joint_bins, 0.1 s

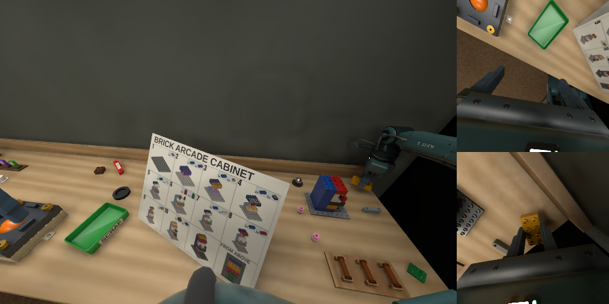R joints 95 66 -118 54 -74 72 122, 466 -599 896, 1 0 -100, 68 -74 0, 30. L joints 143 88 -119 120 104 -109 33, 321 398 1102, 1 -1 -100, 0 -100 1, 110. Torso joints 413. Base. Camera 116 -12 1356, 80 -11 -59, -14 -99 0

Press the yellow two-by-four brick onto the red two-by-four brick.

136 132 131 135 122 137 103 46 128 128 128 128 128 128 128 255 128 128 128 128
